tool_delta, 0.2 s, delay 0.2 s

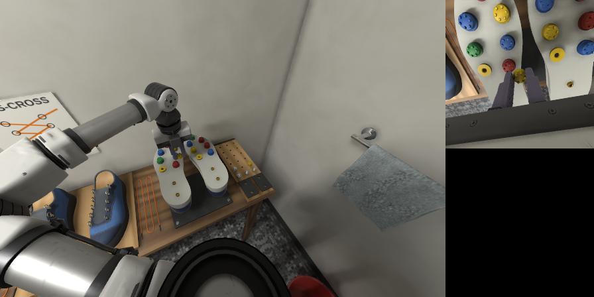R -159 430 387, 1 100 0, 91 -1 42, 20. Base. Camera 640, 0 72 70, 100 0 0

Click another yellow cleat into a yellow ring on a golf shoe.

R504432513500500500480 B500500500
